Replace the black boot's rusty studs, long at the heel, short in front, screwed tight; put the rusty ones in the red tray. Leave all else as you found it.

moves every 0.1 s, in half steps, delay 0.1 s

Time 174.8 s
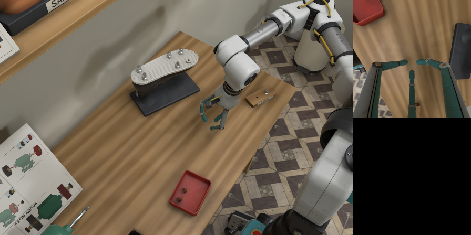C555 R537747422482598506490492599029t500479699i518510700m482510700e613669475

R598494584496504488500
R601494581497504490500
R602494580497502490500
R605494580498502491500
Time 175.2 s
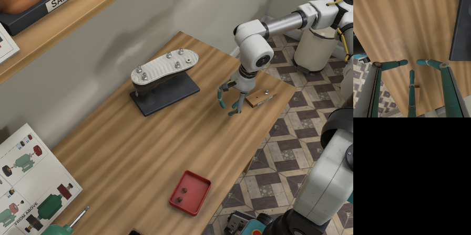C555 R554747437488599504492495600029t500479699i518510700m482510700e637669476

R604494579498502491500
R604492579498504491500
R602492580497504490500
R602494580497502490500
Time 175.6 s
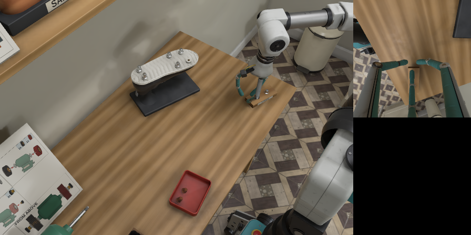C555 R572746451493600502493497600029t500479699i518510700m482510700e661671470

R601498579498502491500
R593510572498502491500
R582522560
R557532542501502494500
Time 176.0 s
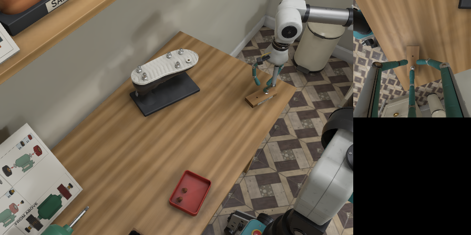C555 R590747465498600500494500600029t500479699i518510700m482510700e678673461

R533534523
R513524507500500497500
R503512500
hold
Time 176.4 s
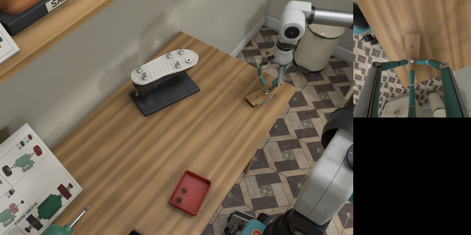C555 R595752470500600500495500600029t500479699i518510700m482510700e683673458

hold
hold
R498502497t500502500i498499500m503499500
R498508497t500504499i495497498m505497498
R500512497t500502500i498499500m502499500
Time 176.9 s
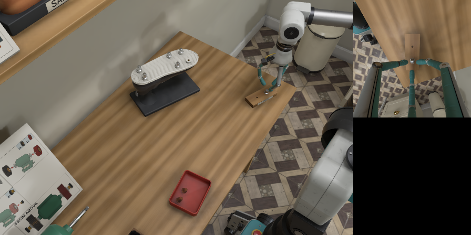C555 R595753470500600500495500600026t500480699i517510699m483510700e683673458

R500514497t500503499i496498499m504498499
R500514497t500506498i493496498m508496498
R498512497t500499501i501501501m499501501
R498512497t500497501
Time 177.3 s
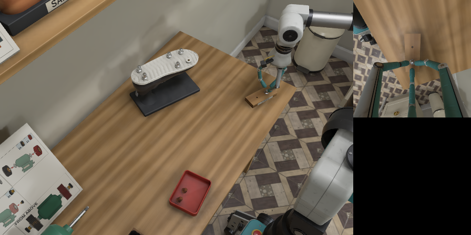C555 R595756470500600500495500600013t500486698i511506698m490506698e683673458

R498512497m494503502
R500514497i502501500
R500514497
R500514497
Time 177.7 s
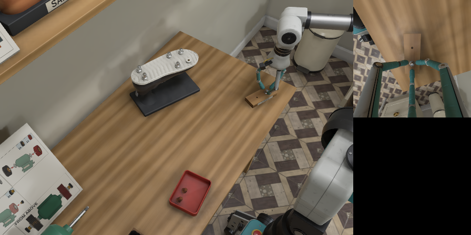C555 R595758470500600500495500600024t500481699i516509700m484509700e682674458

R499512496
hold
hold
hold
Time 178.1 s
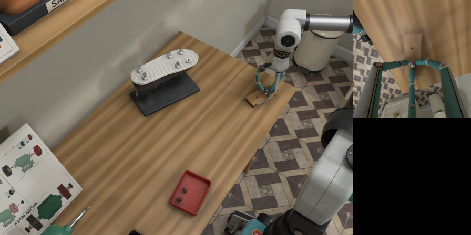C555 R595761470500600500495500600024t500481699i516509699m484509700e682674459

hold
Rt500504500i496498500m505497500
R499498498
Rt500504500i496498500m505497500
Rt500504500i496497500m505497499
Rt500504500i496497500m505497500
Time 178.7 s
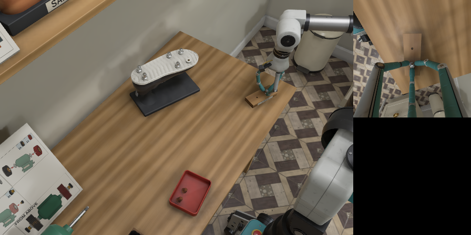C555 R595761470500600500495500600015t500485699i512507699m489506700e682674459

Rt500504500m501500500
Rt500501500i499499499m502499499
Rt500504498i494496497m507496496
Rt500507497i490494496m512493495
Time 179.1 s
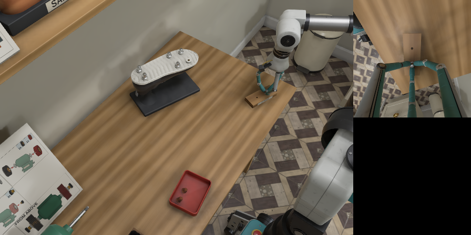C555 R595761470500600500495500600011t500488700i510506700m490506700e682674459

Rt500506498i492496497m509495497
R500498497i492496497m508496497
R500500497
hold
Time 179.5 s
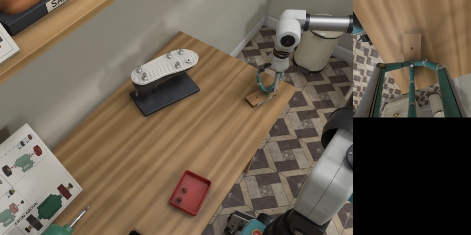C555 R595761470500600500495500600009t500489699i510506699m491505699e682674459

hold
hold
R500486497
R496470498
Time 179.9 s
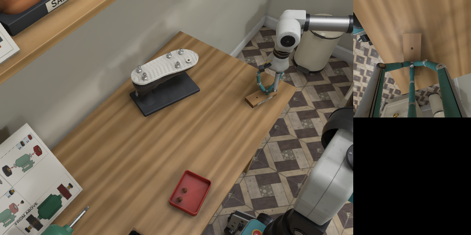C555 R595761470500600500495500600009t500489699i510506699m491505699e682674459

R481448502503498500500
R465434507502494499500
R441422512500492500500
R422416517500488500500e432486543
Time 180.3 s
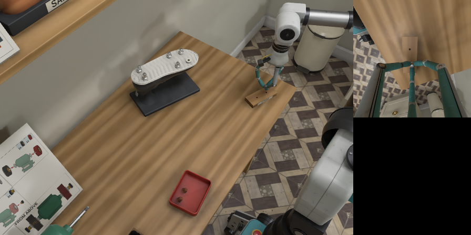C555 R591752471500600501493499600009t500489699i510506699m491505699e680673460

R409414520500486500500e418478548
R405412521500486500500
R405412521500486500500
R405412521500486500500
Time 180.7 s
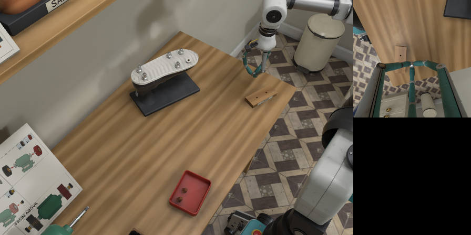C555 R576738474500600500485500599009t500489699i510506699m491505699e666670467

R403416519502486499500
R399420517502484499500
R394424514503484500500e398462521
R392428510501484502500
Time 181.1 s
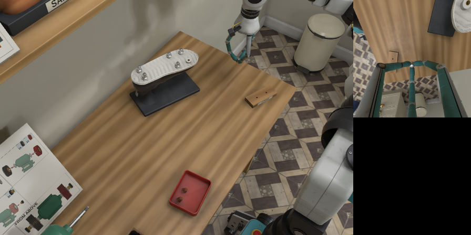C555 R559724478501600500476500597009t500489699i510506699m491505699e648665473

R387436504501486502500
R382446498501486502500
R377464489500486500500
R377478481501484502500
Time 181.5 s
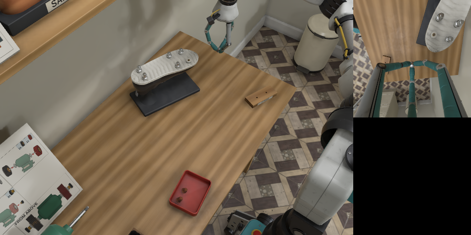C555 R539714479500600500468500595009t500489699i510506699m491505699e628659475

R383492477501486502500
R398500476501488502500i491497497m508495497
R421506480501490502500
R445508484
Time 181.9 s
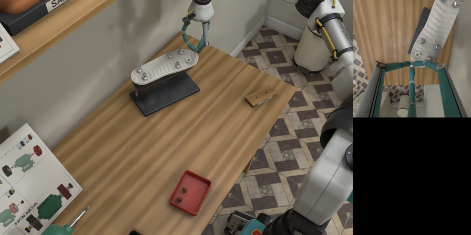C555 R519713475501600500460501592009t500489699i510506699m491505699e608656473

R473506491
R488504494i492496497
R498500497t500506498m509495497
Ri491495497
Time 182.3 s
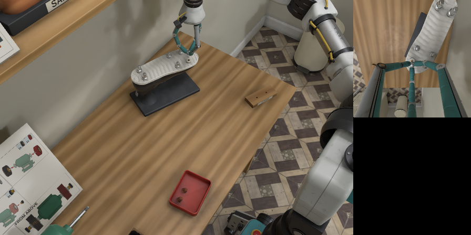C555 R514714474500600500458500591009t500489699i509506699m491505699e602657472

hold
Rm510495496
R502500496
R502504496
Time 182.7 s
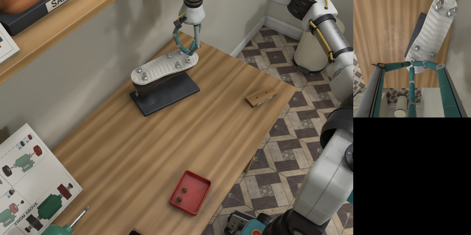C555 R514714474500600500458500591009t500489699i509506699m491505699e602657472

R503508498502500499500
R502508499
R502508499
R502508496
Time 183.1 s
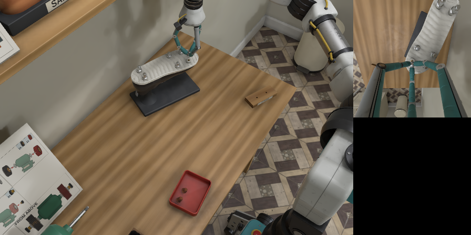C555 R514716474500600501458500591009t500489699i510506699m491505699e602657472

R502510496
R502510496
R500510497
R500508497
